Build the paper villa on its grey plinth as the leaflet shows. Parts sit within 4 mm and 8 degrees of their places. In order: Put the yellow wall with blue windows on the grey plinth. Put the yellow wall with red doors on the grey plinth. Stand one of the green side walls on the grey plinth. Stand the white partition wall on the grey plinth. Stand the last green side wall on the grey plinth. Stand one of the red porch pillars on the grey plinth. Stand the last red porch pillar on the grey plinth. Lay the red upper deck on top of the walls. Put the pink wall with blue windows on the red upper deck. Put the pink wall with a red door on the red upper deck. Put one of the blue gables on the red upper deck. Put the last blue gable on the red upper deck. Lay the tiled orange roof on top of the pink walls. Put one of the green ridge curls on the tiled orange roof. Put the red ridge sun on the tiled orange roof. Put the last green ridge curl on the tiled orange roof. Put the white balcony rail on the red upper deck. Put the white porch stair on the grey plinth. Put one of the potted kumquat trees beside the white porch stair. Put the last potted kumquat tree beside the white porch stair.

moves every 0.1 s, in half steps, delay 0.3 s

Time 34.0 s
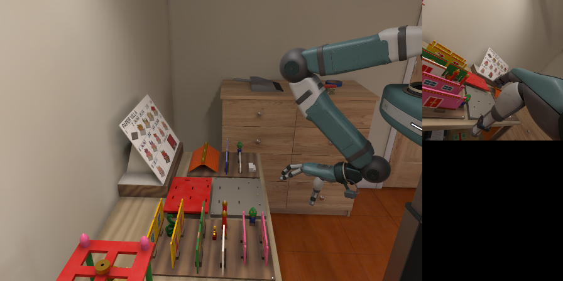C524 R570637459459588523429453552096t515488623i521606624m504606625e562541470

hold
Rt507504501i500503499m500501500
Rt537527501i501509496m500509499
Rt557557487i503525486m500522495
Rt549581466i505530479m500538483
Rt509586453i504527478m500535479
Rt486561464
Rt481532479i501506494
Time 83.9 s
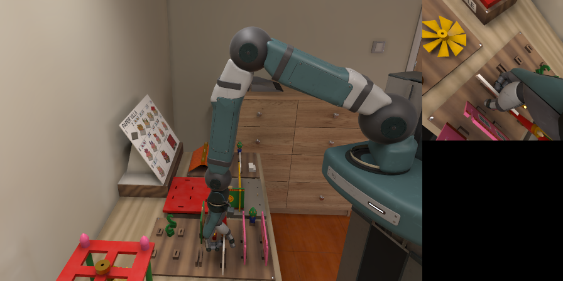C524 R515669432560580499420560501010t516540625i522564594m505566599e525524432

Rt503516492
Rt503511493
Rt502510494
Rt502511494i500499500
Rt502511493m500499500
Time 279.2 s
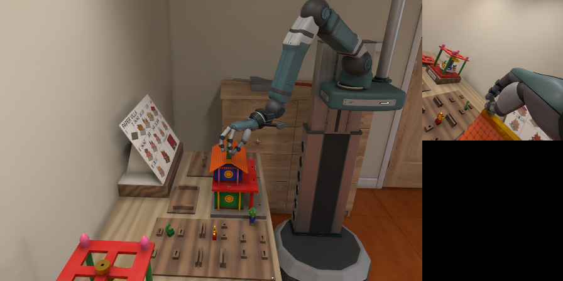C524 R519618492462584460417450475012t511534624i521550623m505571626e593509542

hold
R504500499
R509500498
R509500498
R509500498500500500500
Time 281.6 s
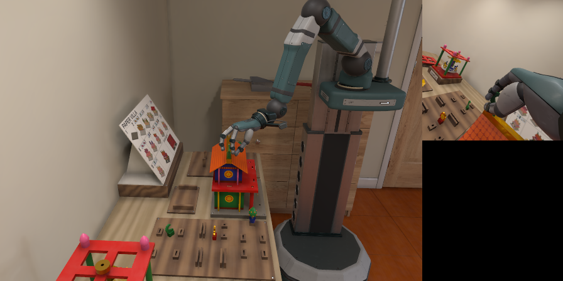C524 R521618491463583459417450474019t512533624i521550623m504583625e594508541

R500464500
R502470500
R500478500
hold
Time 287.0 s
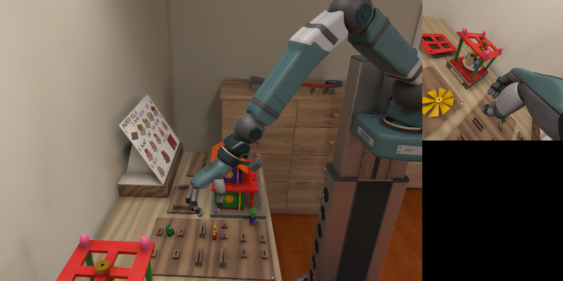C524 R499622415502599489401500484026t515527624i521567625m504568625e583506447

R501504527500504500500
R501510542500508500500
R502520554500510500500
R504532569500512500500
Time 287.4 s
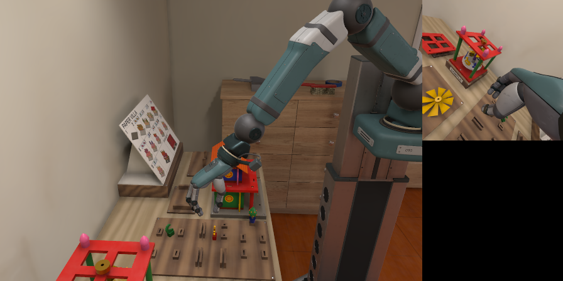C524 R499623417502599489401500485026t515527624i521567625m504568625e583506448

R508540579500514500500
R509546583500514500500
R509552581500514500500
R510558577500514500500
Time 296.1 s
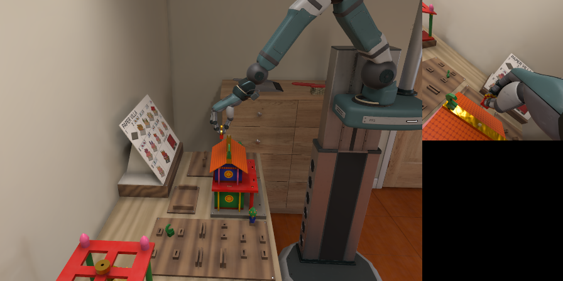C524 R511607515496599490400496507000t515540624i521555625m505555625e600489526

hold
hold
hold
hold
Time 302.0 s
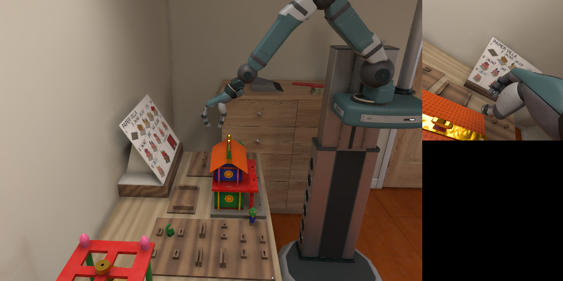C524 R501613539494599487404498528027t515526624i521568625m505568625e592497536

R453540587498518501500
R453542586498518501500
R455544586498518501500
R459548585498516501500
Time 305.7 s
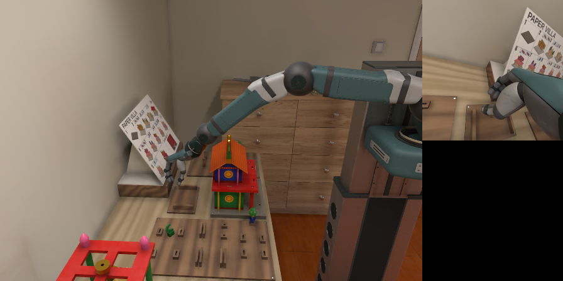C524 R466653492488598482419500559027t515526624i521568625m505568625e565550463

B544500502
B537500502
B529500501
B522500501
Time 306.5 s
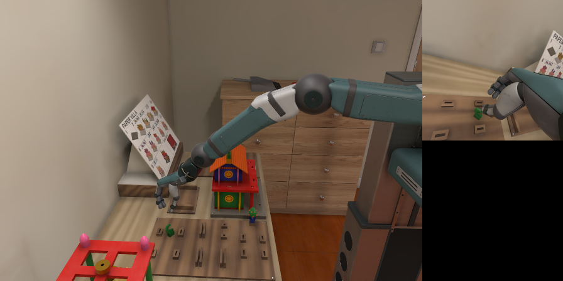C524 R464653457488598482419500558027t515526624i521568625m505568625e564550430

B501500500 E492500
E468500
E435500
E403500
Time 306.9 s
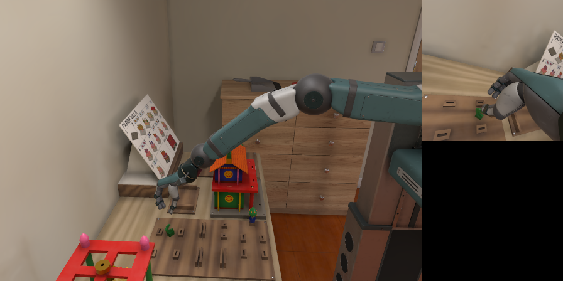C524 R464653457488598482419500558027t515526624i521568625m505568625e564550429

E384500
E382500
E399500
E432500
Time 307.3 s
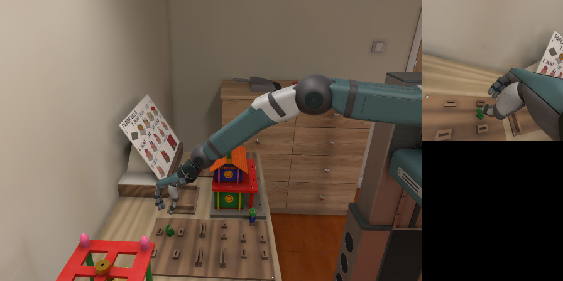C524 R464653457488598482419500558027t515526624i521568625m505568625e564550429

hold
hold
hold
hold
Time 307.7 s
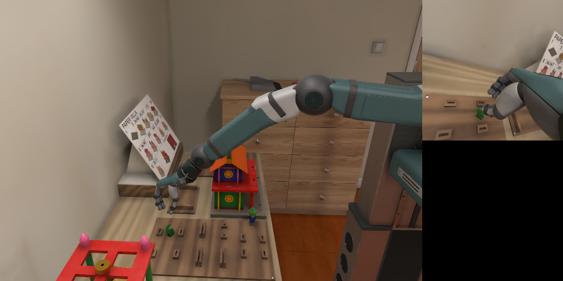C524 R464653457488598482419500558027t515526624i521568625m505568625e564550429

hold
hold
R501510502
R501524506
R500536509
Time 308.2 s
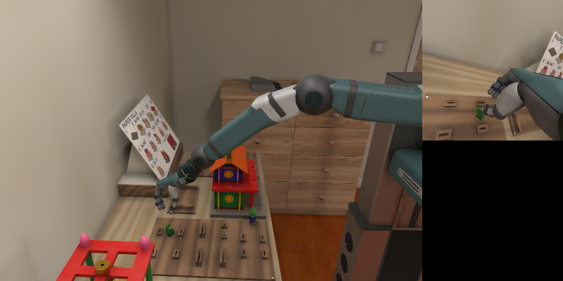C524 R464653457488598482419500558027t515526624i521568625m505568625e564550429

R499540507500502500500
R500542504
R501540502
R501540502
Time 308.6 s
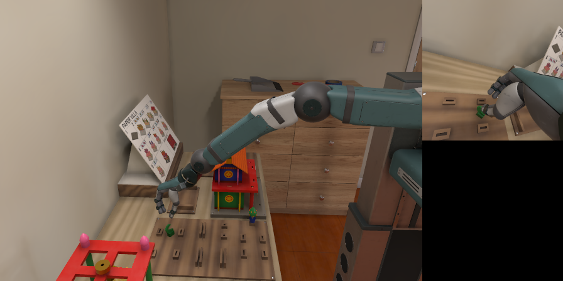C524 R464661458488598482419501559027t515526624i521568625m505568625e563557430

R500540500
R500540500
R500538500
R500532500
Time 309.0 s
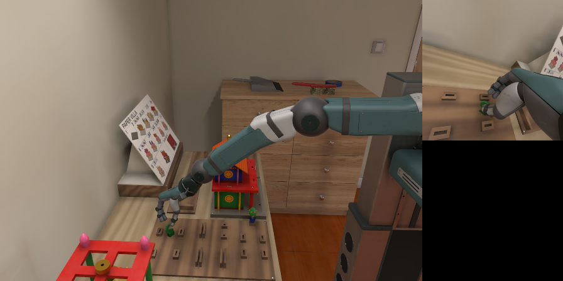C524 R464668459488598482419501559027t515526624i521568625m505568625e564566430

R500522500
R500510500
R502504499
hold
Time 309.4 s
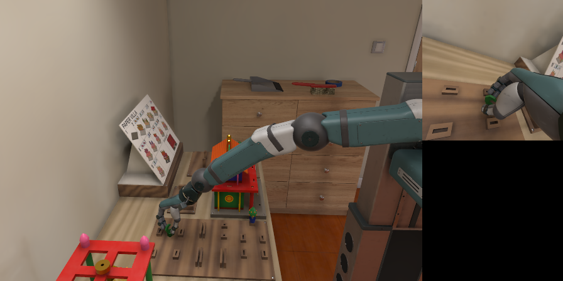C524 R464675459488598482419501559027t515526624i521568625m505568625e565575429

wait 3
Rt500504500i500496500m500495500
hold
Rt500504500i500496500m500495500
Rt500504500i500496500m500495500
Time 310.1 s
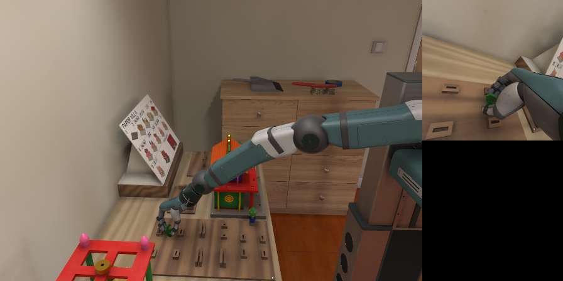C524 R464676459488598482419501559026t515526624i521567625m505568625e565575429

Ri500496500m500495500
Rt500504500i500496500m500495500
Rt500504500i500496500m500495500
Rt500504500i500495500m500495500
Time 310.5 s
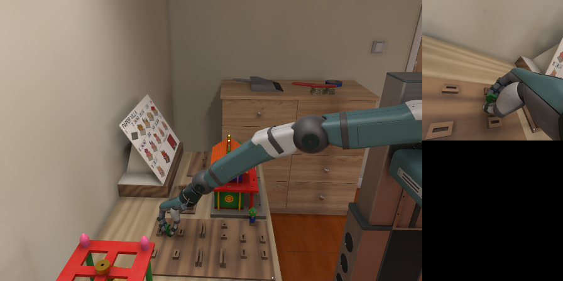C524 R464676459488598482419501559014t515532624i521561625m505560625e565575429

Rt500504500i500495500m500495500
Rt500504500i500495500m500495500
Rt499500500i500495500
Rt500505499i500497499m500499499
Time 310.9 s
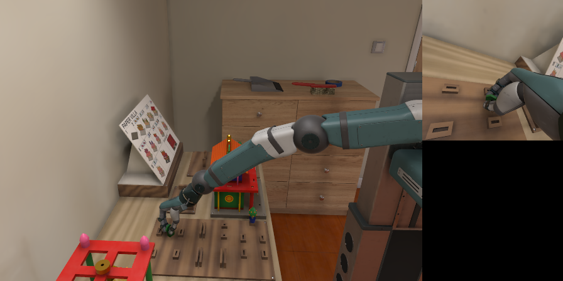C524 R464676459488598482419501559005t516536624i521557625m505554625e565575429

Rt501513495i500493496m500497497
Rt502521492i499490495m500495497
Rt502521492i499489495m500494497
Ri499488495m500492496
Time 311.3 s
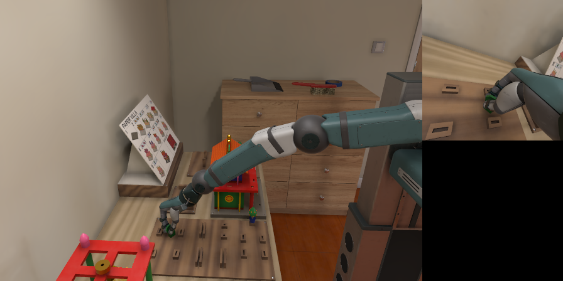C524 R464676459488598482419501559002t515536625i521553626m505552626e565575429

hold
hold
R500492500
R500486500
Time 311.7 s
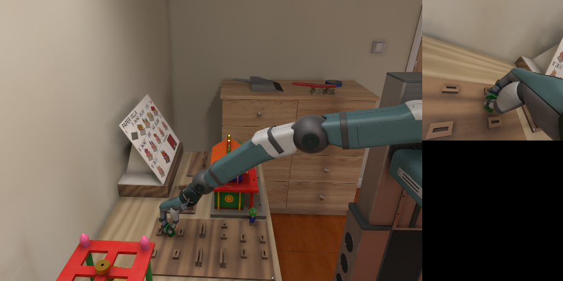C524 R464676459488598482419501559000t515539624i521554625m504553625e565575429

R500484500
R500488500
R500492500
hold
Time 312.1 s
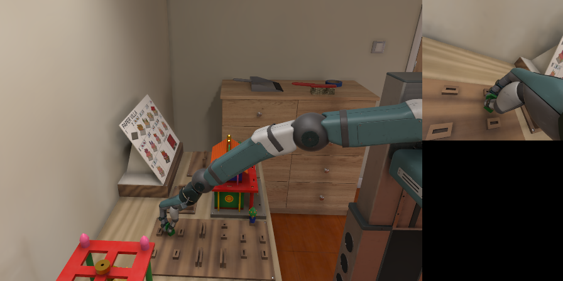C524 R464674459488598482419501559000t515539624i521554625m504552625e564572430

hold
R502486499502498499500
R505470493503496496500
R514452482505488493500
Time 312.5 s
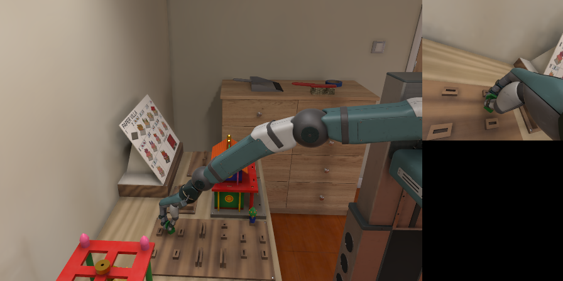C524 R464673459488598482419501559000t515539624i521554625m504552625e564571430

R525444470509480487500
R535442458513470480500
R541444448515462477500
R542450446514460475500
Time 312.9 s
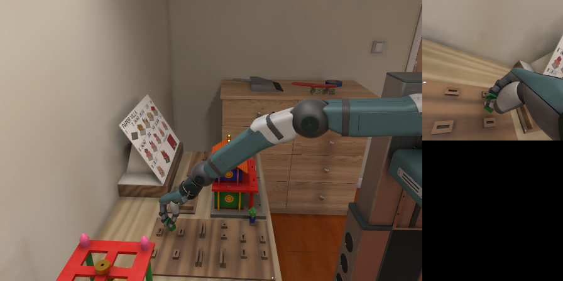C524 R467665456492599485415502553000t515539624i521554625m504552625e563557429

R543458448513460476500
R541462448513458476500
R540466449513456476500
R540468449511456477500
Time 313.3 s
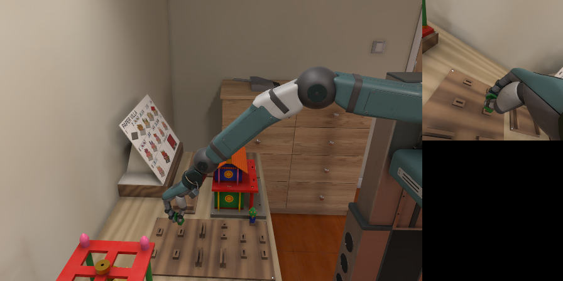C524 R478653445513599498404513526000t515539624i521554625m504552625e564540424

R541470451510456479500
R540472454510456479500
R536474456509456478500
R534476456507456479500
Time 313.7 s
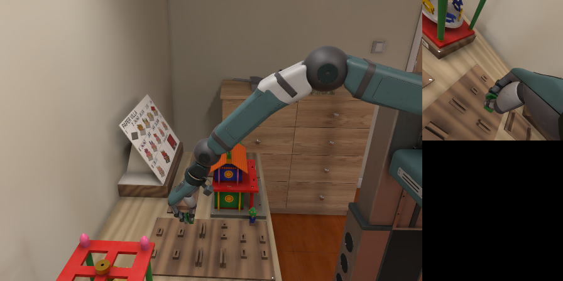C524 R486646436526596511403526500000t515539624i521554625m504552625e565529419

R537478457506456481500
R537478457506454481500
R535478458505454479500
R532478462504456480500
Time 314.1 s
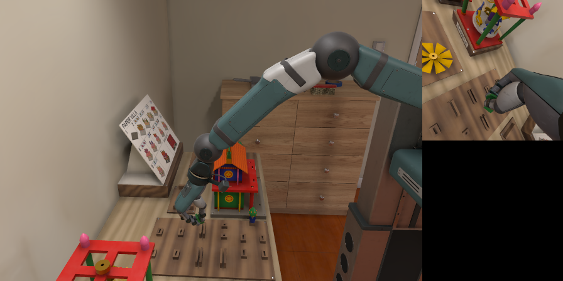C524 R494641428533590528414541471000t515539624i521554625m504552625e567523413

R532478464503456483500
R532480464503454483500
R532480464502454481500
R530482465500456482500
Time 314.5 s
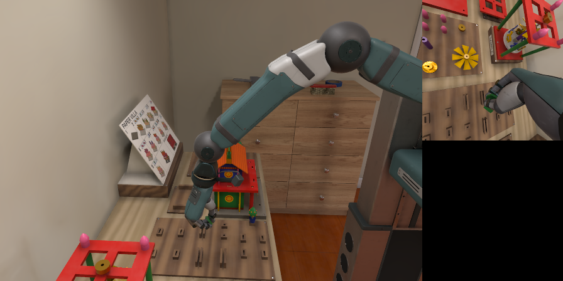C524 R502636420533584543435553446000t515539624i521554625m504552625e569518408

R528482466500456482500
R528482466498454483500
R527482469497454481500
R527482469497456481500
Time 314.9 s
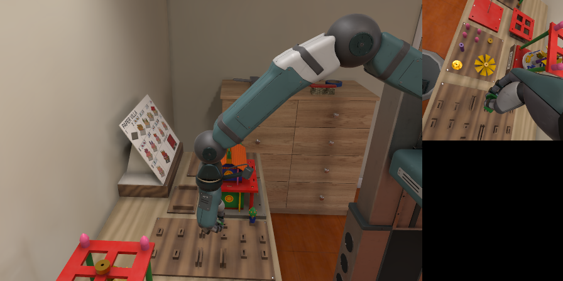C524 R508632412526580554464560429000t515539624i521554625m504552625e570516403

R525482470496456482500
R523482471496456482500
R522482472494456483500
R522484472494456483500
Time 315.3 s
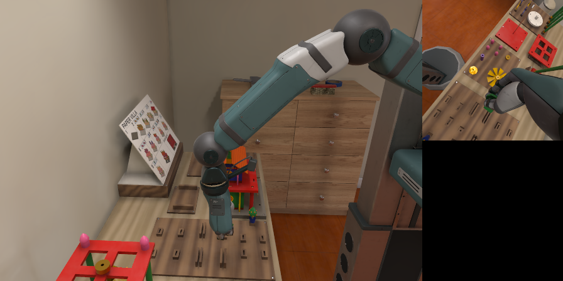C524 R514627405515578560503561421000t515539624i521554625m504552625e571514399

R520484472493456481500
R518484473490456480500
R517484471490456480500
R515484472490458480500
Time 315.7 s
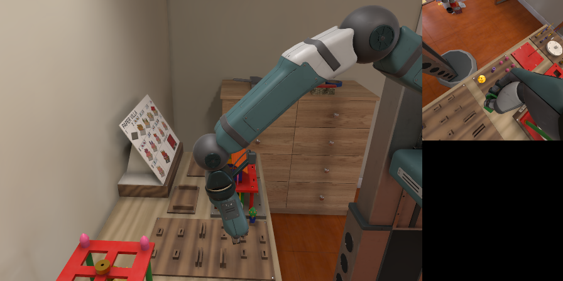C524 R518624399506580560533555424000t515539624i521554625m504552625e572513394

R514484473488458481500
R514484473488458479500
R511484472486458480500
R508484471486460480500t501519493i499487495m501492496
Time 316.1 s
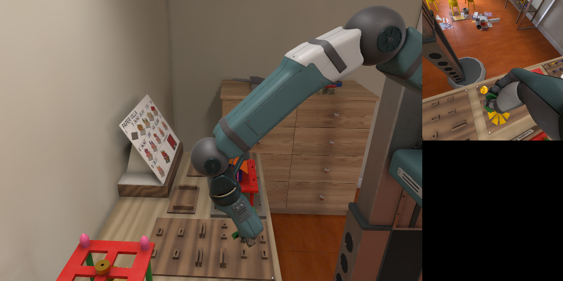C524 R521620393499584555564543436000t515539624i521554625m504552625e572513390

R506484472485460478500
R506486471484460477500
R504486471482460478500
R501486470482462478500
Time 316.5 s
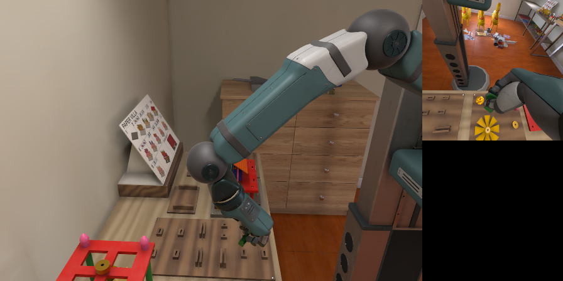C524 R524617386496589544587525457000t515539624i521554625m504552625e572515386

R501488470482464478500
R500492473483468479500
R498496479485474483500
R499498485489482487500
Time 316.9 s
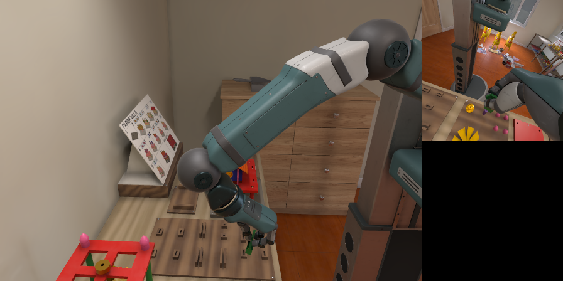C524 R524614379500595531598505483000t515538624i521553625m504552625e570520382

R500500491494490492500
R500500496
hold
hold
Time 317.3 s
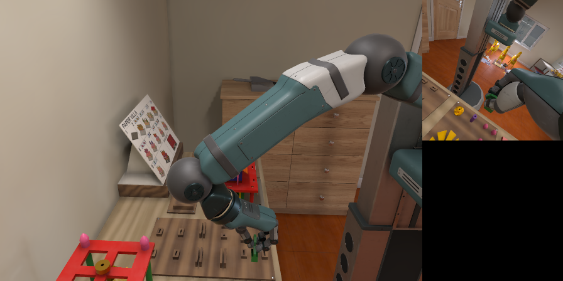C524 R525613375507597522600493501000t515538624i521553625m504552625e568524380

hold
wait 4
B498500500
B493500500
R499500503 B487500500
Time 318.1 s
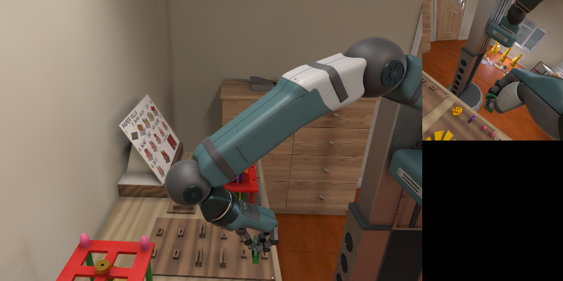C524 R525613374507597522600492501000t515538624i521553625m504552625e568524380

B480500499
B473500499
B467500499
B461500499
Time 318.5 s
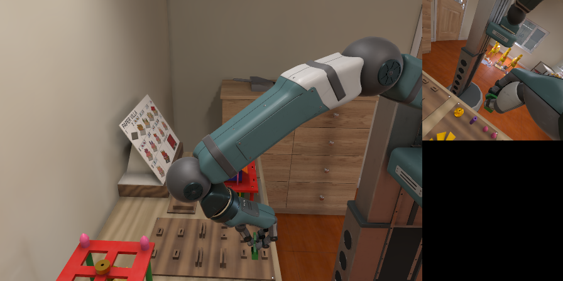C524 R525613381508597522600492501000t515538624i521553625m504552625e569524385

B456500498
B450500498
B445500498
B441500498
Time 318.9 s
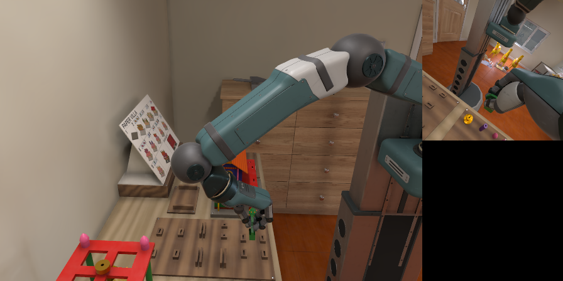C524 R525613399508597522600492501000t515538624i521553625m504552625e569524402

B438500498
B434500497
B432500497
B430500497
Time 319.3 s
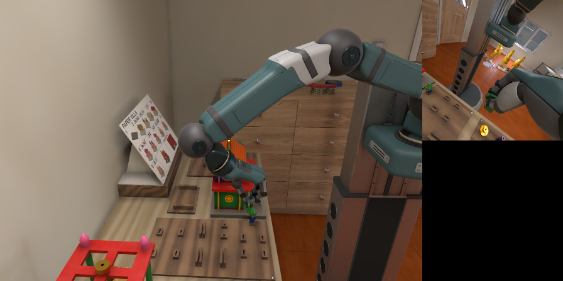C524 R526613423508597522600492500000t515538624i521553625m504552625e570524428

B428500498
B428500498
B428500498
B429500497
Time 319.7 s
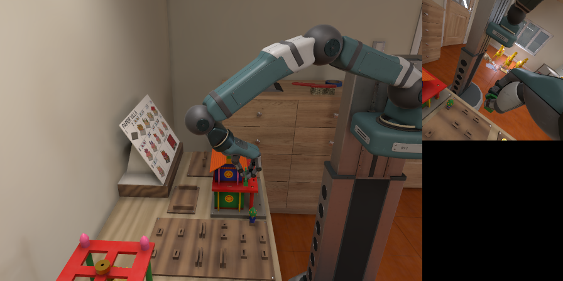C524 R527613454508597522600492500000t515538624i521553625m504552625e571524459

B430500497
B432500498
B434500498
B438500498
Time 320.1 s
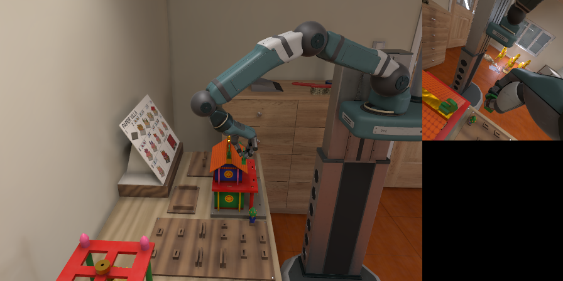C524 R529613486508597522600492499000t515538624i521553625m504552625e573524491

B442500498
R501500497 B446500498
B451501498
B456501498
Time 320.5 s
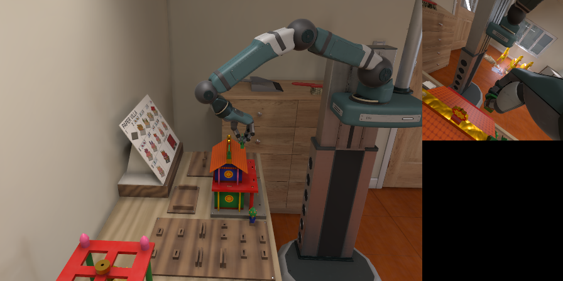C524 R530613515508597522600492499000t515538624i521553625m504552625e575524519

B462500500
B468500502
B474500500
B481500499
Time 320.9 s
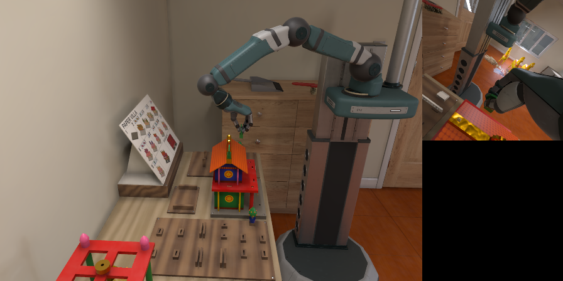C524 R532613537508597521600492498000t515538624i521553625m504552625e576524539

B488500499
B494500500
hold
hold
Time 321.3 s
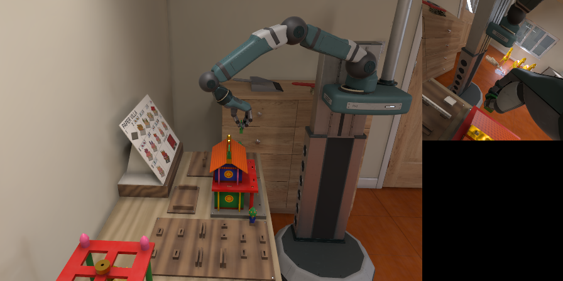C524 R532613544508597521600492498000t515538624i521553625m504552625e576524548

hold
hold
E501500
E514500
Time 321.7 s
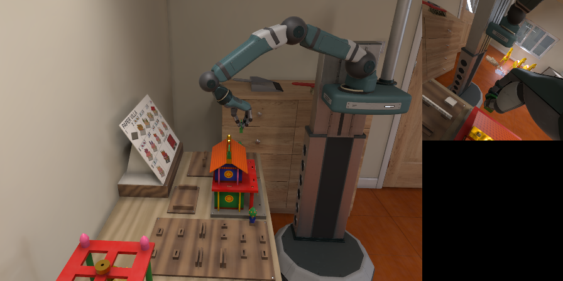C524 R532613544508597522600492498000t515538624i521553625m504552625e576524548

Rt502520492i499487494 E541500
E575500
E604500
E620500
E617500
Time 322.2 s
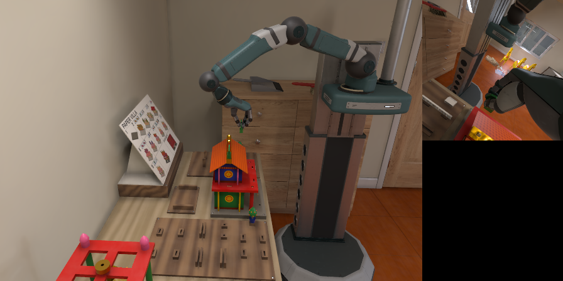C524 R532613544508597522600492498000t515538624i522553625m504552625e576524548

E596500
E561500
hold
hold
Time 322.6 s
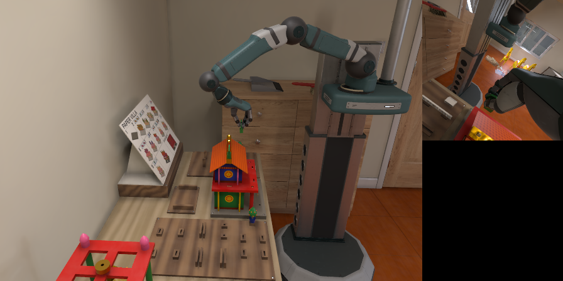C524 R532613544508597522600492498000t515538624i522553625m504552625e577524548

hold
hold
hold
hold
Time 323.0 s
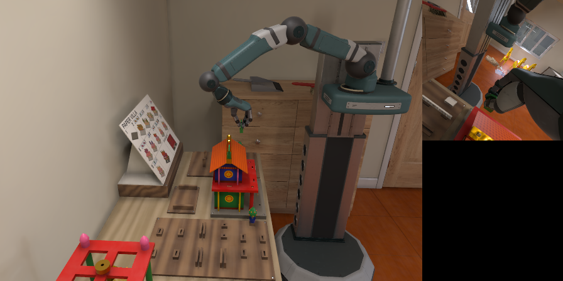C524 R532613544508597522600492498000t515538624i522553625m504552625e577524548

R494490499
R486480498
R469482498
R457488497498500501500
R455500497
R460510496
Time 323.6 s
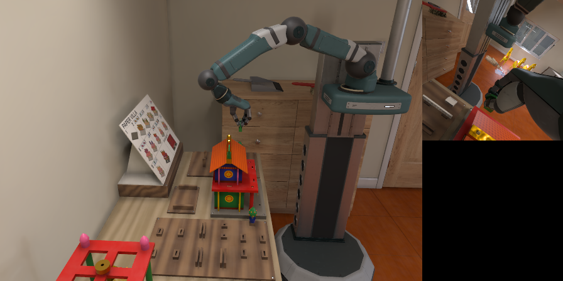C524 R530610544508597521600492498000t515538624i522553625m504552625e575527548

R474516497
R488516499
R496510499
hold
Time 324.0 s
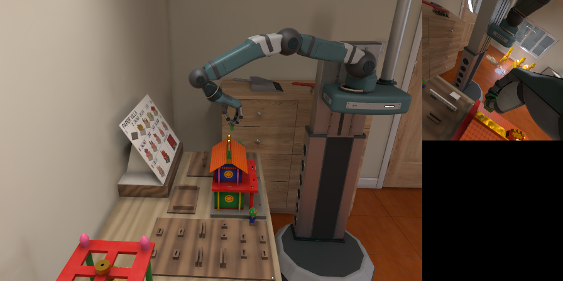C524 R521611543508598520600492498000t515538624i522553625m504552625e572538548

hold
hold
hold
R500508500
